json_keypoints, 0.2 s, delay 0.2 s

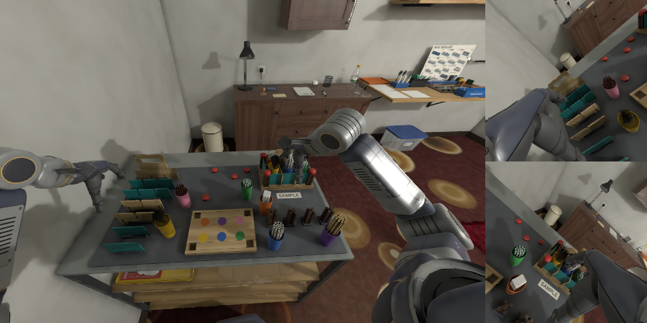R 493 -238 255, 0 0 -100, 100 0 0, 96, tips 15 -12 123, 24 105 124, 6 106 125, -10 40 66, -21 39 60. L 488 309 249, 0 0 -100, -99 14 0, 96, tips 15 12 123, 24 -104 125, 6 -106 125, -10 -40 66, -21 -39 60. Base. Camera 116 -13 648, 73 -12 -67, -16 -99 0
{"right": {"points": [492.9, -238.3, 374.6, 434.6, -238.2, 254.7, 550.6, -238.2, 254.5], "thumb": [15.0, -12.3, 123.0], "index": [23.7, 105.4, 124.3], "middle": [6.1, 106.3, 125.3], "ring": [-10.1, 39.8, 66.3], "little": [-21.4, 38.8, 59.7]}, "left": {"points": [487.3, 308.8, 369.0, 430.2, 317.5, 248.8, 545.1, 301.0, 249.1], "thumb": [15.1, 11.9, 123.1], "index": [23.9, -104.5, 124.6], "middle": [6.0, -105.9, 125.3], "ring": [-9.9, -40.2, 66.2], "little": [-21.0, -39.1, 59.9]}, "base": [0.0, 0.0, 0.000]}

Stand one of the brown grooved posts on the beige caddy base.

{"right": {"points": [493.0, -239.0, 374.2, 434.7, -238.8, 254.4, 550.7, -238.8, 254.1], "thumb": [14.9, -12.0, 123.1], "index": [23.1, 105.6, 124.3], "middle": [5.9, 106.3, 125.3], "ring": [-10.2, 40.0, 66.2], "little": [-21.2, 38.8, 59.5]}, "left": {"points": [473.8, 214.4, 351.1, 439.5, 235.5, 230.3, 517.0, 200.1, 232.1], "thumb": [15.3, -8.1, 124.3], "index": [23.8, -83.0, 125.7], "middle": [5.9, -85.2, 125.3], "ring": [-10.0, -40.4, 66.5], "little": [-20.7, -39.1, 59.8]}}
